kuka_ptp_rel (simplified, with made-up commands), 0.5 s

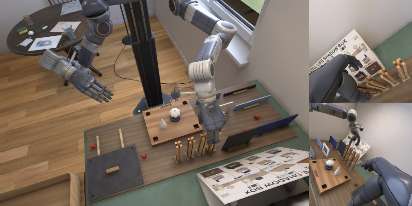R joints 78 47 -42 111 92 -94 -17, 411 -276 1156, 13 39 -91, 78 53 34, 96, tips 15 -12 123, 21 106 124, 4 106 125, -13 107 122, -28 104 102. L joints 11 84 -73 53 51 -72 41, 701 72 1096, -1 1 -100, -100 -1 1, 69, tips 15 -5 124, 23 -89 125, 7 -88 125, -10 -41 66, -21 -39 60. Torso joints 666. Base. Camera 953 -127 1708, -59 7 -80, 27 95 -12

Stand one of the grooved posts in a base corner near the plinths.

R: PTP_REL {A1 -0.06, A2 0.04, A3 -0.02, A4 -0.09, A5 -0.02, A6 0.03, A7 -0.02}
L: PTP_REL {A1 0.00, A2 -0.99, A3 -0.27, A4 -0.26, A5 -0.63, A6 0.93, A7 0.09}
L: GRIP(59.2)
L: SET_thumb({thumb_x -0.5, thumb_y -7.2, thumb_z 0.0})
L: SET_index({index_x 0.1, index_y 8.0, index_z 0.0})
L: SET_middle({middle_x 0.0, middle_y 7.5, middle_z 0.0})
